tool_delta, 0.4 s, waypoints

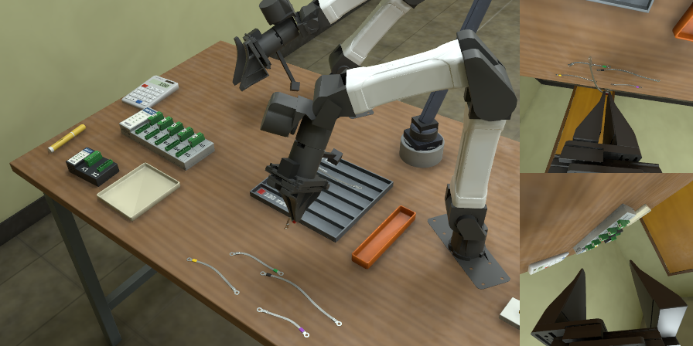R -109 764 1283, -84 37 -39, 29 -31 -91, 75. L 13 762 787, -38 85 -37, 71 1 -71, 5. Camera 878, -5 64 77, 100 8 0

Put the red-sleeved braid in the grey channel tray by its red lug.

R500500500 L576412454486500478495
